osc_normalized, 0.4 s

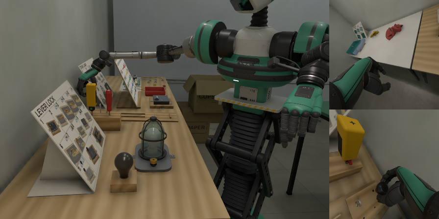R 311 -757 138, 0 -1 -100, 96 -28 0, 36, tips 15 19 124, 24 69 125, 7 70 125, -9 40 61, -21 40 55. L 460 258 240, 0 0 -100, -100 0 0, 15, tips 15 -26 125, 15 -68 126, 6 -43 74, -10 -40 66, -21 -39 59. Base. Camera 1096 363 488, -76 -58 -31, -62 79 4

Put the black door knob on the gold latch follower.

[-0.278, 0.356, 0.355, 0.006, -0.004, 0.000, 0.56, 0.000, 0.000, 0.000, 0.000, 0.000, 0.000, 0.000, 0.000, 0.000, -0.002, 0.003, -0.014, -0.001, 0.001, -0.008, 0.000, 0.000, 0.000, 0.000, 0.000, 0.000, 0.68, 0.000, 0.000, 0.000, 0.000, 0.000, 0.000, 0.000, 0.000, 0.000, 0.000, 0.000, 0.000, 0.000, 0.000, 0.000, 0.000, 0.000, 0.000]
